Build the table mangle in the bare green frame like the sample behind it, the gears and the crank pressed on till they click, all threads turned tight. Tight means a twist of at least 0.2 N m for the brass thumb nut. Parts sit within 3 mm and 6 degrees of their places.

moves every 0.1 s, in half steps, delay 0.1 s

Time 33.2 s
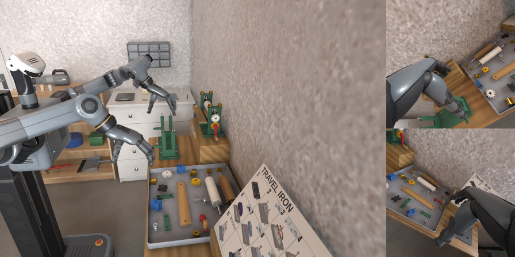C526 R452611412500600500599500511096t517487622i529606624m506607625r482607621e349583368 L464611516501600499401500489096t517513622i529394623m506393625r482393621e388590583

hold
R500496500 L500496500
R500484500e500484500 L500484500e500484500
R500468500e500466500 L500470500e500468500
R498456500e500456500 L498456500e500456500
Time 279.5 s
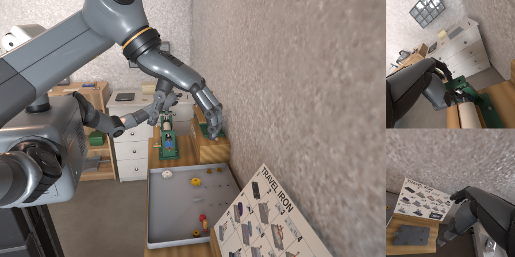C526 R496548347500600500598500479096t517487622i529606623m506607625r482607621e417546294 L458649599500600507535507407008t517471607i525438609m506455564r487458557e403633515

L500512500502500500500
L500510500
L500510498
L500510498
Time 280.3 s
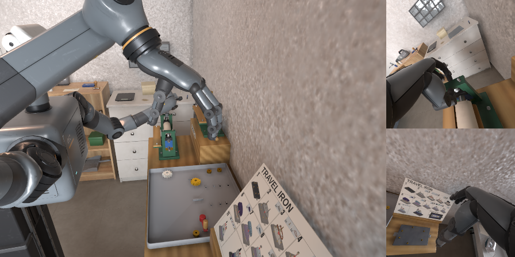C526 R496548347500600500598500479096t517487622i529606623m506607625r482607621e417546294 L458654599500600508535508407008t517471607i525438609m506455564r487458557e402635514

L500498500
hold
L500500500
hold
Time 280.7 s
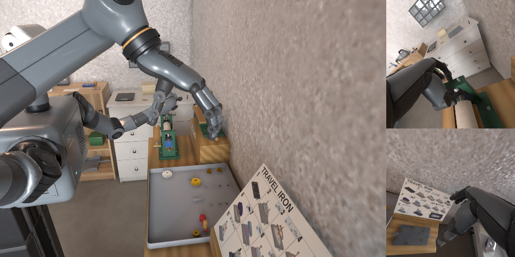C526 R496548347500600500598500479096t517487622i529606623m506607625r482607621e417546294 L458654599500600508535508407008t517471607i525438609m506455564r487458557e402635514

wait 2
Lt501496499i500505498
Lt500499500i500501500
Lt500501500i500499500
Lt500502500i500498500
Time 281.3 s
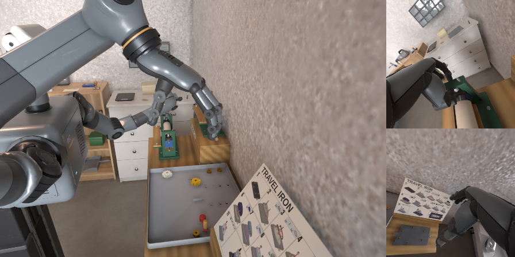C526 R496548347500600500598500479096t517487622i529606623m506607625r482607621e417546294 L458654599500600508535508407009t517471607i525438609m506455564r487458557e402635514

Lt500503500
Lt500503500i500498500
Lt500504500i500495500m500501503r500501502
Lt501502500m500500506r500501505
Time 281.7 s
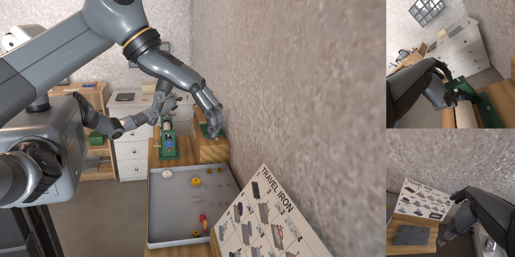C526 R496548347500600500598500479096t517487622i529606623m506607625r482607621e417546294 L458654599500600508535508407013t516475607i526435609m506455564r487458557e402635514

Lm500500506r500502506
Lm500500506r500501506
Lm500500505r500500505
Lm500501504r500500503
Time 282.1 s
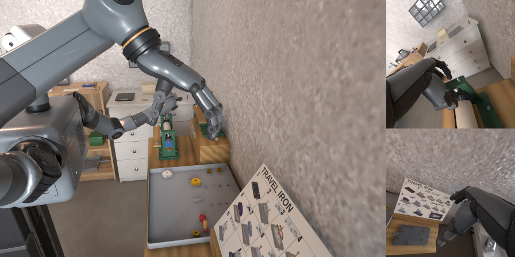C526 R496548347500600500598500479096t517487622i529606623m506607625r482607621e417546294 L458654599500600508535508407016t517476607i526431609m506456571r487460564e402635514

Lr500500502
hold
Lm500500501
L500496500
L500490500
L500480500
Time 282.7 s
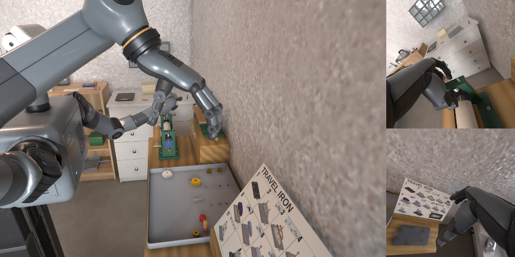C526 R496548347500600500598500479096t517487622i529606623m506607625r482607621e417546294 L458654599500600508535508407016t517476607i526431609m506456575r487460567e402635514

L498468500
L498462500
L500470500
L500480500
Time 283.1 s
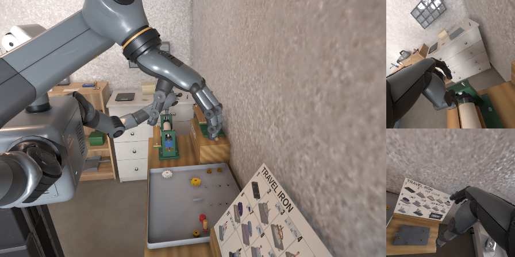C526 R496548347500600500598500479096t517487622i529606623m506607625r482607621e417546294 L458647599500600508535508407016t517476607i526431609m506456575r487460567e403633515

L500490500
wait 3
Lt500501502i500497503m500500501
Lt499508510i501488512m500498516
Lt499522515i502475515m500481537
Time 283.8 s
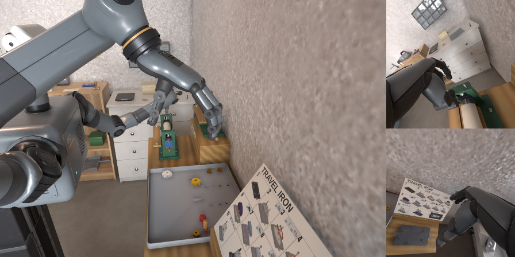C526 R496548347500600500598500479096t517487622i529606623m506607625r482607621e417546294 L458646599500600508535508407017t517476608i526431610m506456575r487460567e404632516

Lt500531513i503468510m500450546
Lt501528505i502479503m500441532
Lm500455513
Lt500507498i500496499m500478501
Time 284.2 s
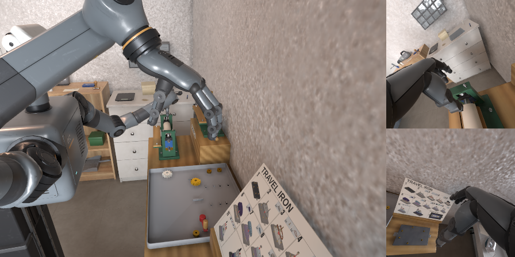C526 R496548347500600500598500479096t517487622i529606623m506607625r482607621e417546294 L458646599500600508535508407083t517506624i529398625m506415624r487460567e404632516

hold
hold
hold
L502488496500502500500t500489502i500505502m500505500
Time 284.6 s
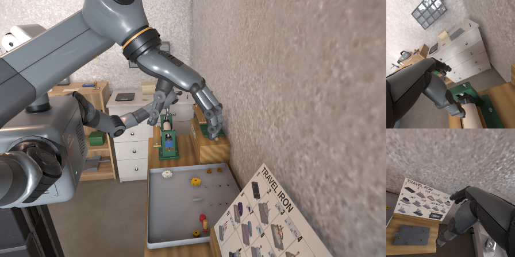C526 R496548347500600500598500479096t517487622i529606623m506607625r482607621e417546294 L458646599500600508535508407096t517513622i529394623m506393625r487460567e404632516

L509476486500504500500t500483502i499510502m500510500
L526472461498514500500t500483501i499511501m500511500
L543478436498524502500t500488500i499511500m500511500
L556480420498532502500t500489500i499509499m500511500
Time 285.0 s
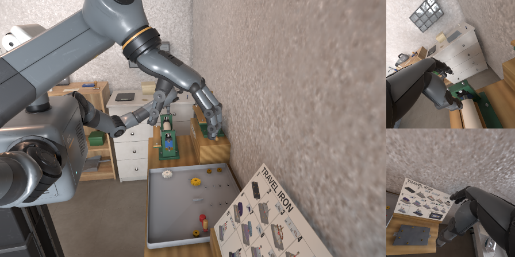C526 R496548347500600500598500479096t517487622i529606623m506607625r482607621e417546294 L462641594501600507528507404076t517496624i528405625m506403625r487460567e404633515

L562484413498534500500t500487500i499510500m500511500
L562486411498536500500i499511500m500512500e507514482
L562488409496536502500i499512500m500512500e509510484
L562486411496536502500i499511500m500512500
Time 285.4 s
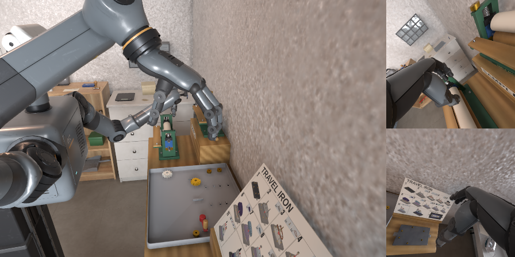C526 R496548347500600500598500479096t517487622i529606623m506607625r482607621e417546294 L475638575501600506503506400049t517483624i527418625m506417625r487460567e406636511

L562486411496536500500t500498500i500505500m500506500
L562486411496536500500t500498500i499506500m500506500
L562486409496536502500t500497500
L562484411498534502500t500497500
